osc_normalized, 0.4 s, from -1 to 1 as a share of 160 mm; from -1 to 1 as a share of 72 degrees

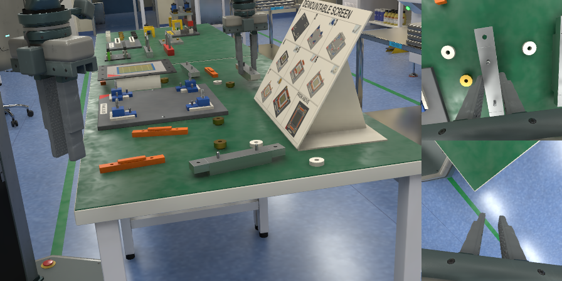R 481 -448 130, 0 0 -100, 94 -33 0, 26. L 564 473 48, 0 0 -100, 90 44 0, 29. Base. Camera 896 -1096 385, -27 90 -33, 96 26 -7

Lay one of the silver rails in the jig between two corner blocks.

[0.000, 0.000, 0.000, 0.000, 0.000, 0.000, 0.59, -0.244, -0.430, 0.250, 0.016, 0.010, 0.000, 1.00, 0.000, 0.000, 0.000]
